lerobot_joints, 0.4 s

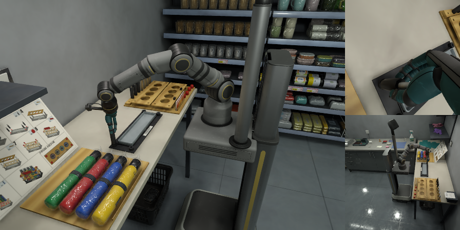R joints -50 44 -26 78 1 63 99, 492 234 939, -12 32 -94, 34 -88 -34, 18, tips 12 24 104, 17 55 105, 3 54 104. Torso joints 581. Base. Camera -43 964 1524, 28 -82 -51, -95 -31 -2
{"j1.pos": -50.2, "j2.pos": 44.1, "j3.pos": -26.1, "j4.pos": 78.4, "j5.pos": 1.3, "j6.pos": 63.1, "j7.pos": 98.7, "grip.pos": 22, "thumb_x.pos": 11.6, "thumb_y.pos": 23.7, "thumb_z.pos": 104.0, "index_x.pos": 17.4, "index_y.pos": 54.6, "index_z.pos": 105.0, "middle_x.pos": 3.2, "middle_y.pos": 53.9, "middle_z.pos": 104.1, "t1.pos": 580.9, "forward.pos": 0.0, "left.pos": 0.0, "turn_left.pos": 0.0}

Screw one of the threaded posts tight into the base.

{"j1.pos": -50.4, "j2.pos": 51.1, "j3.pos": -30.5, "j4.pos": 68.1, "j5.pos": 11.4, "j6.pos": 78.3, "j7.pos": 132.1, "grip.pos": 4, "thumb_x.pos": 17.0, "thumb_y.pos": 45.6, "thumb_z.pos": 96.0, "index_x.pos": 16.7, "index_y.pos": 40.1, "index_z.pos": 100.1, "middle_x.pos": 3.6, "middle_y.pos": 48.0, "middle_z.pos": 102.1, "t1.pos": 580.9, "forward.pos": 0.1, "left.pos": 0.1, "turn_left.pos": 0.0}
